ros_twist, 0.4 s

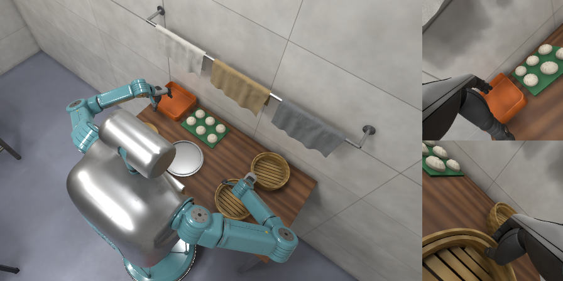R 425 -256 52, 0 0 -100, 100 0 0, 8, tips 14 37 122, 16 60 124, 5 60 124. L 478 325 163, 0 0 -100, -100 0 0, 96, tips 15 12 123, 21 -106 124, 4 -106 125. Base. Camera -130 -379 1372, 42 27 -87, 62 -79 6

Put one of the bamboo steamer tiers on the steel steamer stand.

right_twist: {linear: {x: 0.000, y: 0.000, z: 0.041}, angular: {x: 0.00, y: 0.00, z: 0.00}}
right_gripper: {position: 0.000}
right_thumb: {thumb_x: 0.000, thumb_y: 0.000, thumb_z: 0.000}
right_index: {index_x: 0.000, index_y: 0.000, index_z: 0.000}
right_middle: {middle_x: 0.000, middle_y: 0.000, middle_z: 0.000}
left_twist: {linear: {x: 0.000, y: 0.000, z: 0.000}, angular: {x: 0.00, y: 0.00, z: 0.00}}
left_gripper: {position: 0.096}
left_thumb: {thumb_x: 0.000, thumb_y: 0.000, thumb_z: 0.000}
left_index: {index_x: 0.000, index_y: 0.000, index_z: 0.000}
left_middle: {middle_x: 0.000, middle_y: 0.000, middle_z: 0.000}
cmd_vel: {linear: {x: 0.000, y: 0.000}, angular: {z: 0.000}}
